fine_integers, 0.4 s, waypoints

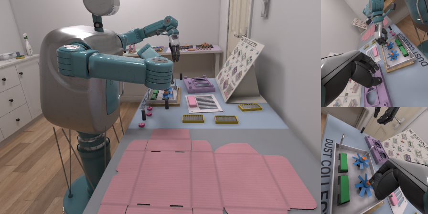R 395 97 64, 1 1 -100, 71 71 1, 0, tips 21 44 80, 18 46 124, 7 43 75. L 431 335 168, 1 0 -100, -34 94 0, 22, tips 15 -28 125, 24 -66 126, 7 -66 125. Base. Camera 513 -971 418, -13 91 -39, 99 11 -6
39453,9683,6435,12016,28956,135,0,2092,4408,8019,1772,4576,12364,659,4338,7472,43057,33463,16799,-5381,30897,-36,2246,1468,-2807,12463,2367,-6555,12558,670,-6551,12535,0,0,0

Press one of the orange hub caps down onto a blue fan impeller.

39319,9438,4825,12034,29011,-30,0,2116,4447,8032,1756,4837,12415,652,4346,7487,43120,33461,16745,-5382,30907,-33,2289,1466,-2819,12463,2365,-6562,12557,667,-6558,12532,-5,-14,0
